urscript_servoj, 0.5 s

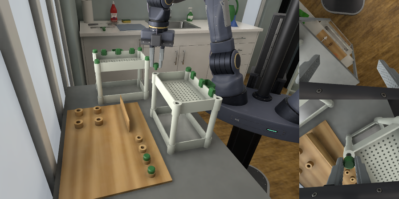R joints 11 1 -7 93 -19 81 -34, 361 -402 238, 0 0 -100, -32 95 0, 20. L joints -37 12 -2 91 -16 89 37, 367 90 292, 0 0 -100, 0 100 0, 110. Torso joints 504. Base. Camera 991 -99 506, -76 -39 -52, -48 88 4
servoj([0.1870, 0.0098, -0.1291, 1.6184, -0.3303, 1.4074, -0.6005]) # right
rq_move(208) # right
servoj([-0.6445, 0.2033, -0.0401, 1.5858, -0.2779, 1.5584, 0.6371]) # left
rq_move(0) # left
set_torso([0.504])
set_base([0.000, 0.000, 0.0000])

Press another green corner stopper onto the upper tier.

servoj([0.1995, 0.0277, -0.1417, 1.6876, -0.3395, 1.3158, -0.5853]) # right
rq_move(254) # right
set_base([0.000, 0.000, -0.0002])
